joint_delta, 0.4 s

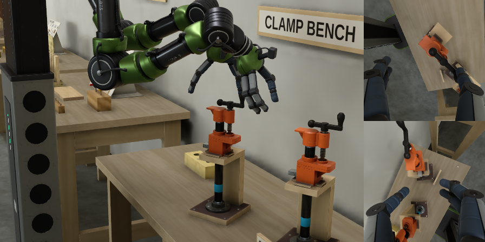R joints 52 -6 125 45 -87 100, 408 -493 415, 33 -27 -91, -84 -52 -15, 61, tips 0 -40 146, 12 38 147, -12 38 147. L joints -61 27 85 -20 -85 -147, 382 -263 401, -11 6 -99, 90 -41 -12, 126, tips 0 75 145, 12 -74 146, -12 -74 146. Torso joints 811. Base. Camera -357 -1674 736, 39 88 -26, 91 -41 0

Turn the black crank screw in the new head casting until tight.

R498500501498501501501t500500500i500500500m500500500 L532501535531486445500t500503499i500500500m500500500 B500499499
